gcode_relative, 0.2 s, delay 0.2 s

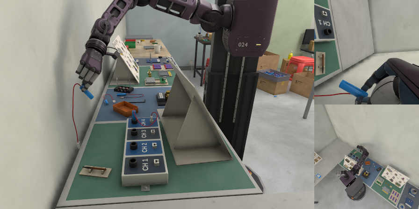R 465 -589 235, 27 -51 -82, 89 46 0, 4, tips 13 27 105, 13 49 105, 6 38 53, -9 36 48, -18 35 43. Base. Camera 1074 -320 460, -91 -7 -41, -7 100 0

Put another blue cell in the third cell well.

G91 G1 X1.2 Y1.8 Z-8.8 A0.0 B0.0 C0.0 S0.0
